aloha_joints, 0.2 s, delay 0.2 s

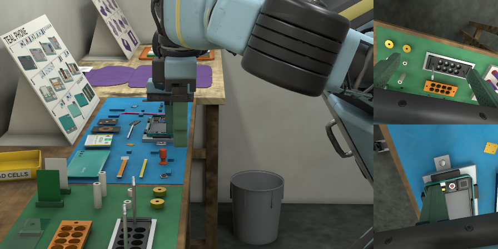R joints 125 54 -103 120 -92 80 -24, 443 -239 30, 2 1 -100, 100 0 2, 0. L joints 148 57 -99 126 110 -92 71, 393 239 182, 1 -1 -100, -4 100 -1, 110. Torso joints 364. Base. Camera 346 1180 477, 4 -95 -29, -100 -4 0
[2.580, 0.994, -1.729, 2.205, 1.924, -1.610, 1.237, 1.00, 2.189, 0.947, -1.800, 2.098, -1.613, 1.397, -0.424, 0.00, 0.364, 0.000, 0.000, 0.000]

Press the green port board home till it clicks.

[2.582, 0.995, -1.727, 2.207, 1.927, -1.612, 1.238, 1.00, 2.201, 0.950, -1.787, 2.103, -1.591, 1.416, -0.423, 0.00, 0.364, 0.000, 0.000, 0.000]
